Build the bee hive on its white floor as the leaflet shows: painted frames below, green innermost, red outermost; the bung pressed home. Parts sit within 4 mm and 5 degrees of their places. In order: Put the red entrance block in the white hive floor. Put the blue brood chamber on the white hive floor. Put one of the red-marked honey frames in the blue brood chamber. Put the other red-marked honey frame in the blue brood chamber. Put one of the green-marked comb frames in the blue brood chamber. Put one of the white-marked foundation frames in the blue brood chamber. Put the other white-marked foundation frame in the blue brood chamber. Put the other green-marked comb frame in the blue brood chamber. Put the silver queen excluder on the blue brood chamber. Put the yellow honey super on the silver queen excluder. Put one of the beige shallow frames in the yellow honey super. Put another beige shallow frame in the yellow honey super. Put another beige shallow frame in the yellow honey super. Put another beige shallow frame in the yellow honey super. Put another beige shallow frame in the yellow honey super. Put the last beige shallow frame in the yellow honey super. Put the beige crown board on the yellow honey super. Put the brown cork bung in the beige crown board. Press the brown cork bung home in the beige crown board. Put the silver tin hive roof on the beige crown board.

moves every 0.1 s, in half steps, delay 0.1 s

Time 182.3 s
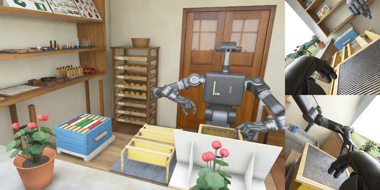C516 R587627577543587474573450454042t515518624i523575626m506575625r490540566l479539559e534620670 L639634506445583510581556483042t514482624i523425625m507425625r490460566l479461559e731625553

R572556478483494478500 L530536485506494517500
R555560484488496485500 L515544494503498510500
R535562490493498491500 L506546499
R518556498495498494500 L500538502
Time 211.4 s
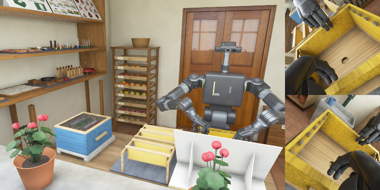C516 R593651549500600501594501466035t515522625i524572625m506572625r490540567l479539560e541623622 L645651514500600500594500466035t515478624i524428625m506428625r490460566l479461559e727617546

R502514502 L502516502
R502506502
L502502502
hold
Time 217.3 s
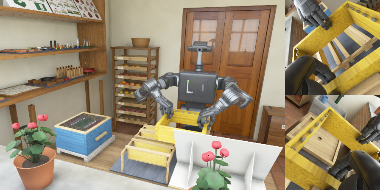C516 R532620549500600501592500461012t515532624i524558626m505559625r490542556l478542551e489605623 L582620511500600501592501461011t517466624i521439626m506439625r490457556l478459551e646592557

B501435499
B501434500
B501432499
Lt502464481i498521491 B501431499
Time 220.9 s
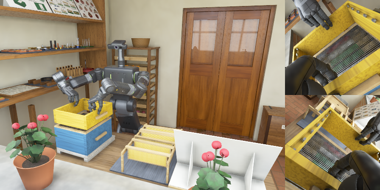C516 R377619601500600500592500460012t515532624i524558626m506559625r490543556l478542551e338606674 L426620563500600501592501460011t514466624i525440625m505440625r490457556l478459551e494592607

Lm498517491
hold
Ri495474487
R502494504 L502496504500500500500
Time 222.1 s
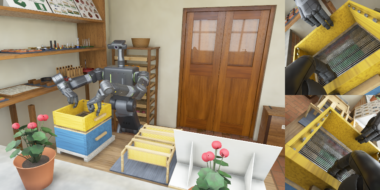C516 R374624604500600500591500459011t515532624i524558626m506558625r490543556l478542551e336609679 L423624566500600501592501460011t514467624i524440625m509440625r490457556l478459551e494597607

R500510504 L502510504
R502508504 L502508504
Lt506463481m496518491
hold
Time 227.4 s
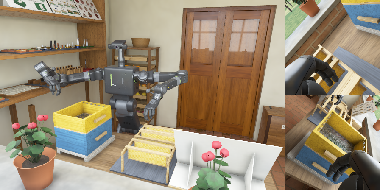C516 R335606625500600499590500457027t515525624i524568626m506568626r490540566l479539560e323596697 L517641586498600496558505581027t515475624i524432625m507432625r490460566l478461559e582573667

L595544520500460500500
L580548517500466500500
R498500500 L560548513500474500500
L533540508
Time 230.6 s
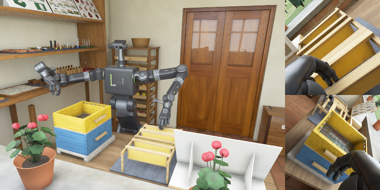C516 R335607625500600499590500457027t515525624i524568626m506568626r490540566l479539560e323596697 L537658591499600495533505594025t515474624i524433626m507433625r490460566l478461559e583570672

Lt500496500i500506500m500505500
Lt500496500i500506500m500505500
Lt501500500i500501500m500501500
Lt501489497i499505498m499504498r500500499l501500499
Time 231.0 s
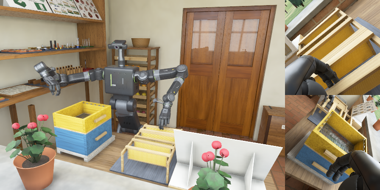C516 R335607625500600499590500457027t515525624i524568626m506568626r490540566l479539560e323596697 L537658591499600495533505594020t515473625i524438626m507438626r490460566l478461559e583570672

Lt502478493i498509496m499509496r500500497l501500497
Lt503471489i497513495m499512494
L498498500t503473490m499512494r500500497
Lt503473490i498515495m499514494r500500497l501499498
Ll501499498
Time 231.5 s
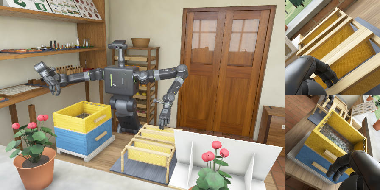C516 R335607625500600499590500457027t515525624i524568626m506568626r490540566l479539560e323596697 L537658591499600495533505594016t514470624i523438625m506439625r490460562l479461556e583570672

Lm500513494r500500497l500499498
hold
Li497514495r500499497l500500498
L500494502
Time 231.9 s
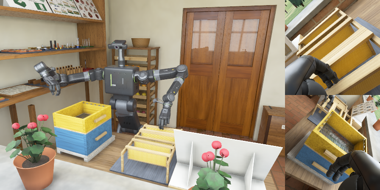C516 R335607625500600499590500457027t515525624i524568626m506568626r490540566l479539560e323596697 L537658591499600495533505594016t514470624i524439625m507439625r490460559l479460554e583570672

L500488502r500499498l500499498
L500468500
L498446500
L498416500r499499499l500499499
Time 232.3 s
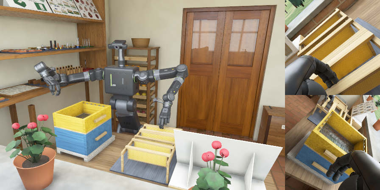C516 R335607625500600499590500457027t515525624i524568626m506568626r490540566l479539560e323596697 L537655591499600495533505594016t514470624i523439625m507439625r490459557l478459552e582567673

L496398502e492452535
L486390502500504500500
L470392501500508500500r500498499
L448402502500516500500
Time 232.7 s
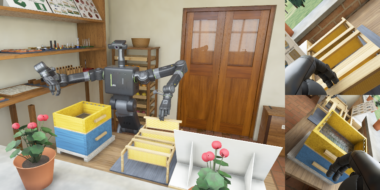C516 R335607625500600499590500457027t515525624i524568626m506568626r490540566l479539560e323596697 L536636591499600495534506594016t514470624i523439625m507439625r490458556l478458551e581559679

L428414502500522502500
L410422502500528502500
L400424503500530500500
L396428504502530500500
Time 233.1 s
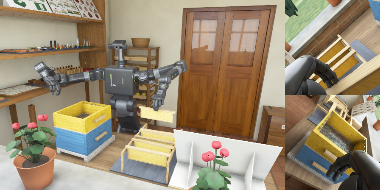C516 R335606625500600499590500457027t515525624i524568626m506568626r490540566l479539560e323596697 L521619591498600495548506588016t514470624i523439625m507439625r490457556l478458551e581562675

L398430503502530500500
L414440502500526502500
L436452501500520502500e469654387
L446458500500516502500e447646385
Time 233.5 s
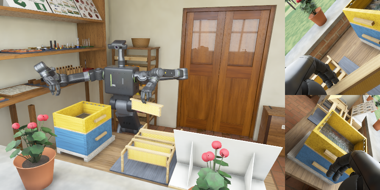C516 R335607625500600499590500457027t515525624i524568626m506568626r490540566l479539560e323596697 L503608592497600496563505577016t514470624i523439625m507439625r490457556l478458551e579584656

L438456501500518500500
L420450503500524498500
L400446505498530498500
L386454507498534500500
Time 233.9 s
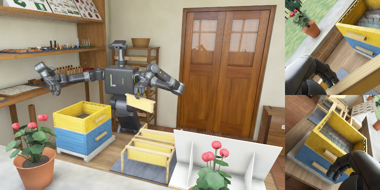C516 R335606625500600499591500457027t515525624i524568626m506568626r490540566l479539560e323596697 L491599591496600497573505568016t514470624i523439625m507439625r490457556l478458551e563601632

L382470507500536500500
L380484505500536500500
L380494505500536500500
L378498505500538502500
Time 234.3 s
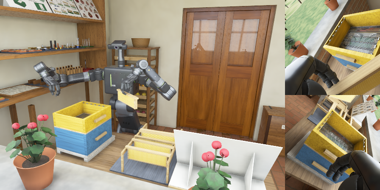C516 R334607625500600499590500457027t515525624i524568626m506568626r490540566l479539560e323596697 L467594592496600497587505549016t514470624i523439625m507439625r490457556l478458551e542601617

L380498505500538502500
L378496505498538502500
L378498505498536500500
L380498507498536502500
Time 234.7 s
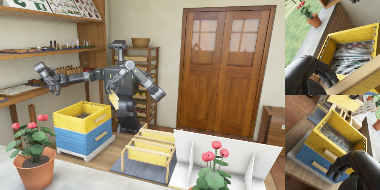C516 R334607625500600499590500457027t515525624i524568626m506568626r490540566l479539560e323596697 L443594592495600499597505525016t514470624i523439625m507439625r490457556l478458551e521600609

L378498505500538502500
L380496505500538502500
L380496505500536500500
L378498505498536502500
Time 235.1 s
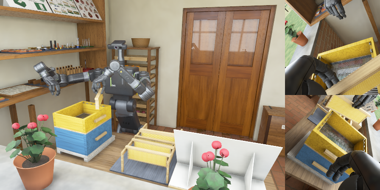C516 R334607625500600499590500457027t515525624i524568626m506568626r490540566l479539560e323596697 L419594593495600500600505501016t514470624i523439625m507439625r490457556l478458551e499596607

L380498505498536502500
L380498505498538502500
L384498503498536502500
Re502500498 L396506504500532502500e394440540
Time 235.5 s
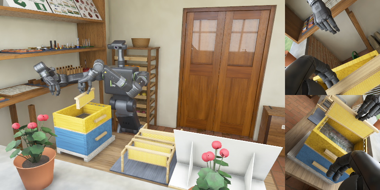C516 R334607625500600499590500457027t515525624i524568626m506568626r490540566l479539560e323596697 L395594593495600501597505476016t514470624i523439625m507439625r490457556l478458551e476588611

Re502500496 L414518504500526502500e416442540
Re502500496 L442536502498518502500e447462528
L468554500498510502500e475490513
L488564499e502512500
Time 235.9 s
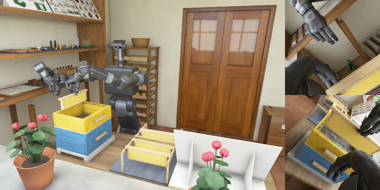C516 R334607625500600499590500457027t515525624i524568626m506568626r490540566l479539560e323596697 L379600594495600502592505460016t514470624i523439625m507439625r490457556l478458551e465581616

L496566502e511520491
L498562504e513524492
L499550506e508518495
L498532504e502506498
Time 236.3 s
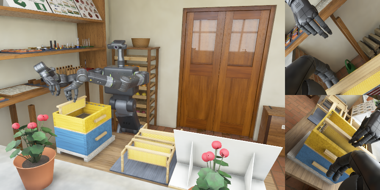C516 R335607625500600500591500457027t515525624i524568626m506568626r490540566l479539560e323596697 L378612594495600502591505460016t514470624i523439625m507439625r490457556l478458551e467585615

L500516504e500502500
Le496498500
L504498502
hold
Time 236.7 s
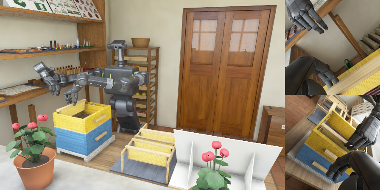C516 R334607625500600499590500457027t515525624i524568626m506568626r490540566l479539560e323596697 L377616594495600502591505460016t514470624i523439625m507439625r490457556l478458551e468585614

hold
hold
hold
L504496504
L507494505
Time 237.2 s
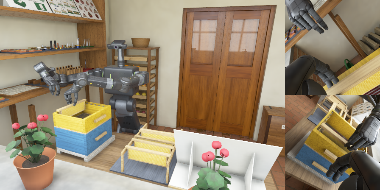C516 R334607625500600499590500457027t515525624i524568626m506568626r490540566l479539560e323596697 L377616594495600502591506460016t514470624i523439625m507439625r490457556l478458551e468585614

hold
hold
L504498502
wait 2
L502500502
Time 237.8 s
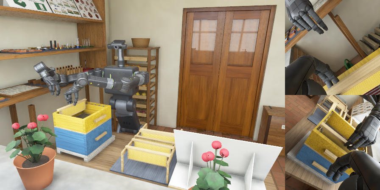C516 R334607625500600499590500457027t515525624i524568626m506568626r490540566l479539560e323596697 L377616594495600502591506460016t514470624i523439625m507439625r490457556l478458551e469585614

L502504502500502498500
L502510504e490494503
L500512504500502496500e491492507
L502512504e492492503
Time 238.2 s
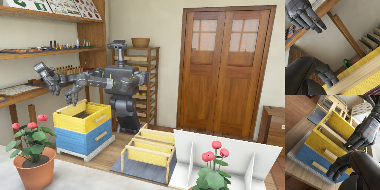C516 R334607625500600499590500457027t515525624i524568626m506568626r490540566l479539560e323597697 L377618594496600502591504459016t514470624i523439625m507439625r490457556l478458551e468585614

L502508504e494496503
L502506502e496496502
hold
hold
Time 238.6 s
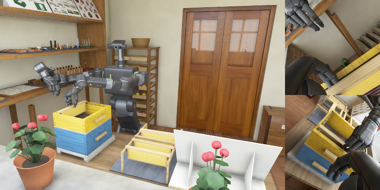C516 R334607625500600499590500457027t515525624i524568626m506568626r490540566l479539560e323596697 L377620594497600502591504459016t514470624i523439625m507439625r490457556l478458551e468584614

hold
L504500504t503474490i499512496m499511495
Lt501488497i499505498m499505498
Lt500501500i499500500m501500500e496490502
L504496502t500501500i499499500m500499500
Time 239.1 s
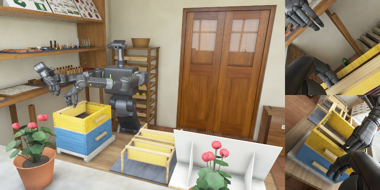C516 R334607625500600499590500457027t515525624i524568626m506568626r490540566l479539560e323596697 L377620595497600502591504459017t514471624i524439625m506438625r490457556l478458551e468584614

L502492502t500501500i500498500m500498500e496480504
L502490502t500501500i500497500m500497500
L504482502t500503500i500496500m500496500
L504478502t500502500i500496500m500496500r500502504l500501503
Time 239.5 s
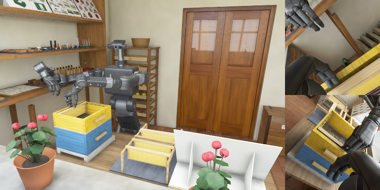C516 R334607625500600499590500457027t515525624i524568626m506568626r490540566l479539560e323596697 L377619595497600502591504459022t514473624i523436625m507436625r490457556l478458551e468581614

L504464502t501501500e493474507
L504456502r500502507l501502506
L504466504m500499500r500500504l500501503
L502482504r500500504l500500503
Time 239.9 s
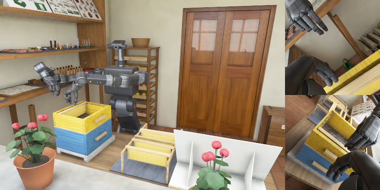C516 R334607625500600499590500457027t515525624i524568626m506568626r490540566l479539560e323597697 L377612594497600502591504459027t515475624i523433625m506433625r490459562l478460556e467576615

Lr500500502l500500502
Lr500500502
L504498502r500500502
Ll501500501
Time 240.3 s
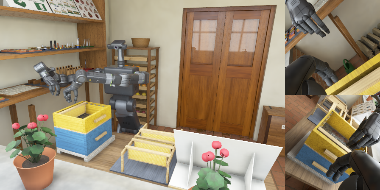C516 R334607625500600499590500457027t515525624i524568626m506568626r490540566l479539560e323596697 L377612595497600502591504459027t515475624i523433625m507432625r490459565l478460558e467576615

Lr500501501
hold
L504498502l500501501
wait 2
L520498498500494500500
L537500492500488500500
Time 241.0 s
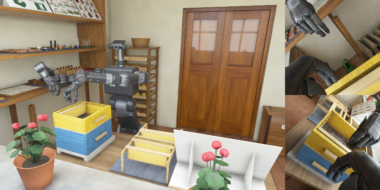C516 R334607625500600499590500457027t515525624i524568626m506568626r490540566l479539560e323596697 L377612594497600502591503460027t515475624i523433625m507432625r490460566l478461560e468576615

L568500478500478500500
L593500470500472500500
L613500463500466500500e631490467
L619500465500464500500e632490477
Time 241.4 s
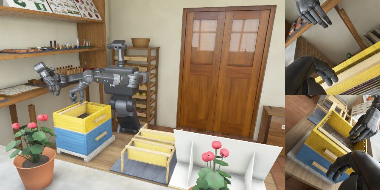C516 R334607625500600499590500457027t515525624i524568626m506568626r490540566l479539560e323596697 L393612589497600501597503476027t515475624i523433625m507432625r490460566l478461560e489576608

L619498465500462500500e627490488
L617500465500462500500e623496498
L615502463500462500500e616494507
L617500463500462500500e610496514
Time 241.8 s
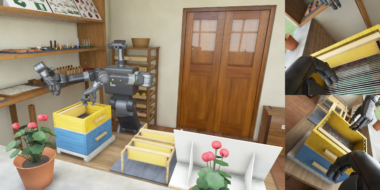C516 R334607625500600499590500457027t515525624i524568626m506568626r490540566l479539560e323596697 L415613582496600500600504501027t515475624i523433625m507432625r490460566l478461560e513575607

L617498463500464500500e605498521
L617500463500464500500e597498525
L619500463500462500500e592496530
L617502463500462500500e588502534
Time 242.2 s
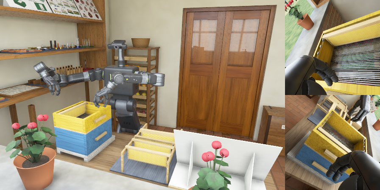C516 R334607625500600499590500457027t515525624i524568626m506568626r490540566l479539560e323596697 L438613575496600499596504526027t515475624i523433625m507432625r490460566l478461560e533574612

L615506463500462500500e583504537
L613514463500464500500
L609528466500466500500
L607540466500466500500
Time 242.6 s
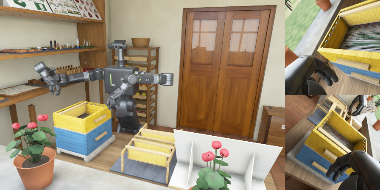C516 R335607625500600499590500457027t515525624i524568626m506568626r490540566l479539560e323596697 L459616568496600498587505549027t515475624i523433625m507432625r490460566l478461560e549576620

L605550466500466500500
L603554466500466498500
L603554468498466498500e547514539
L603554468498466500500
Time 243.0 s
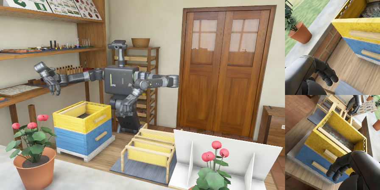C516 R335607625500600499590500457027t515525624i524568626m506568626r490540566l479539560e323596697 L479626561497600497574504567027t515475624i523433625m507432625r490460566l478461560e559580628

L603552468498466500500
L603552466500466500500
L603554466500466500500
L601552467500468500500
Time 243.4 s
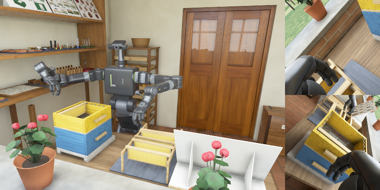C516 R335607625500600499590500457027t515525624i524568626m506568626r490540566l479539560e323597697 L499637554497600496557505582027t515475624i523433625m507432625r490460566l478461560e566584635

L601552467498468500500
L597554469498468500500
L580554475498474498500e509506511
L561552483500480498500
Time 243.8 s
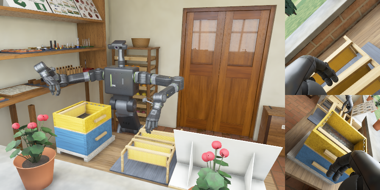C516 R335607625500600499590500457027t515525624i524568626m506568626r490540566l479539560e323597697 L517648548498600495539505592027t515475624i523433625m507432625r490460566l478461560e569587638

L533542490500488500500
L514530496
L502514502
hold
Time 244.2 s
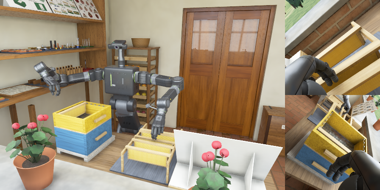C516 R335607624500600500590500457027t515525624i524568626m506568626r490540566l479539560e323596697 L522654547498600495534505594027t515475624i523433625m507432625r490460566l478461560e569588638

hold
hold
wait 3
L496496500
L494496501
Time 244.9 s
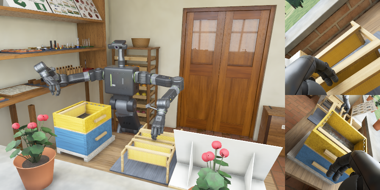C516 R335607625500600500590500457027t515525624i524568626m506568626r490540566l479539560e323596697 L522654547498600495534505594027t515475624i523433625m507432625r490460566l478461560e569588638

hold
hold
hold
L500502504
L500506504
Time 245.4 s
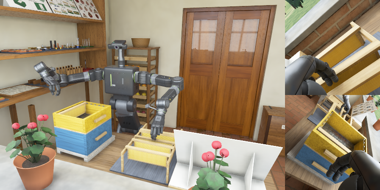C516 R335607625500600499590500457027t515525624i524568626m506568626r490540566l479539560e323596697 L521654547498600495534505594027t515475624i523433625m507432625r490460566l478461560e569588638

L500512504
L498514502
L498514502
L498510502
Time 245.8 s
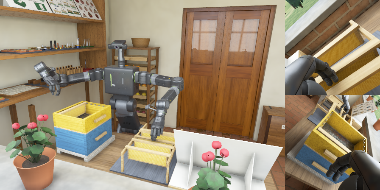C516 R335607625500600499590500457027t515525624i524568626m506568626r490540566l479539560e323596697 L521657547498600495534505594027t515475624i523433625m507432625r490460566l478461560e568588637

L500504502
hold
hold
hold
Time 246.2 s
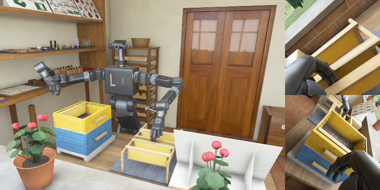C516 R335607625500600499590500457027t515525624i524568626m506568626r490540566l479539560e323596697 L521658547498600495534505594027t515475624i523433625m507432625r490460566l478461560e568589637

Lt500495500i500505500m500505500
hold
Lt500495500i500505500m500505500
Lt500501500i500503500m500505500
Lt500495499i500503499m500502499
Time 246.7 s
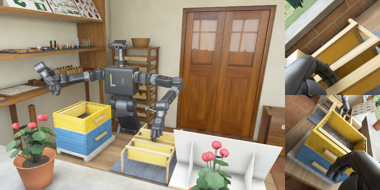C516 R335607625500600499590500457027t515525624i524568626m506568626r490540566l479539560e323596697 L521658547498600495534505594020t515472625i523437626m507437626r490460566l478461560e568589637

Lt502483495i499507497m499506497r500500498l501499498
Lt503472490i498511496m499510495r500500497
Lt503471489i498513496m499512495r500500497l501500497
Li498514495m499513494r500500497l500500498
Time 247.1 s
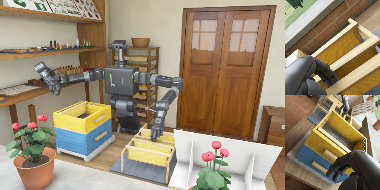C516 R335607625500600499590500457027t515525624i524568626m506568626r490540566l479539560e323596697 L521658547498600495534505594016t515469624i523437625m506438625r490460563l479460557e568589637

Li498515495r500500497l500500498
Lm500513494r500500497l501500498
Lr500500497l501499498
hold
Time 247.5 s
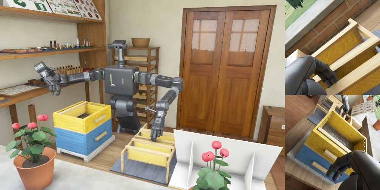C516 R335607625500600499590500457027t515525624i524568626m506568626r490540566l479539560e323596697 L521658547498600495534505594016t515469624i523438625m506438625r490460560l479460555e568589637

Lr500499497l500500498
L500492502
L500486502l500500498
L500466502
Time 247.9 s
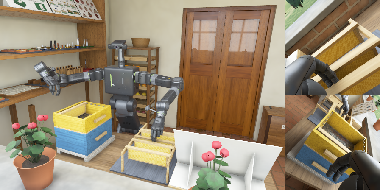C516 R335607625500600499590500457027t515525624i524568626m506568626r490540566l479539560e323596697 L521657547498600495534505594016t515469624i523438625m507438625r490459557l479460552e568588637

L498446502r499499499l500499499
L498418502
L496400504
L489390507500504500500r500498499l500499499
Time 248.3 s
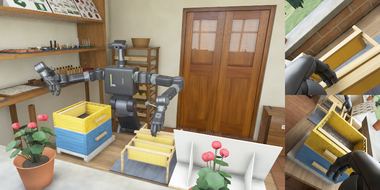C516 R335607625500600499590500457027t515525624i524568626m506568626r490540566l479539560e323596697 L521644547498600495534505594016t515469624i523438625m507438625r490459557l478459552e570586639

L475392511500510498500
L454402517500516500500e493476493
L432412524500522500500e486474485
L417420529500528500500
